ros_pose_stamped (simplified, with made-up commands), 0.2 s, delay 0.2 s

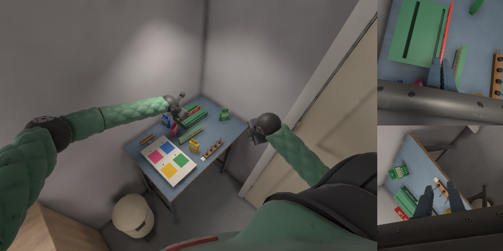R 488 -513 1014, 38 -18 -91, -90 14 -41, 27. L 818 -305 927, 20 -54 -82, -94 -35 0, 3. Base. Head -23 49. Camera 134 -37 1693, 60 -25 -76, -39 -92 0
right_pose: {position: {x: 0.4885, y: -0.5129, z: 1.0136}, orientation: {x: -0.626, y: 0.749, z: -0.196, w: 0.089}}
right_gripper: {position: 0.0265}
left_pose: {position: {x: 0.8179, y: -0.3054, z: 0.9269}, orientation: {x: 0.783, y: -0.545, z: 0.247, w: 0.171}}
left_gripper: {position: 0.0028}
base: {forward: 0.0000, left: 0.0000, turn_left: 0.000}
head: {pan: -0.396, tilt: 0.858}

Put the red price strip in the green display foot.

right_pose: {position: {x: 0.4882, y: -0.5129, z: 1.0136}, orientation: {x: -0.626, y: 0.749, z: -0.197, w: 0.089}}
left_pose: {position: {x: 0.8475, y: -0.3626, z: 0.8680}, orientation: {x: 0.779, y: -0.550, z: 0.246, w: 0.172}}
left_gripper: {position: 0.0000}
